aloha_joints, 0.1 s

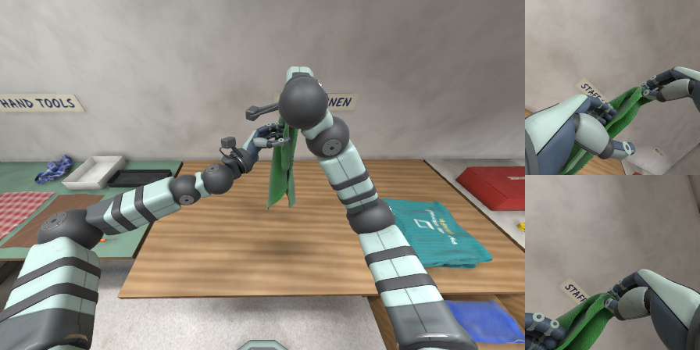R joints 81 8 145 101 6 100 -138, 595 -72 1382, 70 -10 -71, 70 -10 71, 0, tips 12 39 102, 15 51 106, 2 48 105, -11 43 102. L joints 86 38 99 112 -4 29 1, 554 -52 1306, 14 -97 21, -99 -14 -1, 53, tips 12 -7 105, 18 -72 105, 3 -72 105, -11 -73 102. Torso joints 797. Base. Head 0 42. Camera 139 1 1537, 74 0 -67, 0 -100 0
[1.508, 0.664, 1.725, 1.953, -0.072, 0.506, 0.019, 0.65, 0.012, -0.007, 0.105, 0.018, -0.072, 0.105, 0.003, -0.072, 0.105, -0.011, -0.073, 0.102, 1.412, 0.132, 2.530, 1.765, 0.104, 1.751, -2.401, 0.00, 0.012, 0.039, 0.102, 0.015, 0.051, 0.106, 0.002, 0.048, 0.105, -0.011, 0.043, 0.102, 0.797, 0.000, 0.000, 0.000, 0.001, 0.732]

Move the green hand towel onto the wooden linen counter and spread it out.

[1.511, 0.641, 1.721, 1.946, -0.075, 0.521, 0.016, 0.66, 0.013, -0.007, 0.105, 0.018, -0.072, 0.105, 0.003, -0.072, 0.105, -0.010, -0.072, 0.102, 1.413, 0.132, 2.529, 1.765, 0.104, 1.752, -2.399, 0.00, 0.016, 0.060, 0.090, 0.016, 0.031, 0.098, 0.004, 0.040, 0.101, -0.011, 0.043, 0.102, 0.797, 0.000, 0.000, 0.000, 0.001, 0.733]
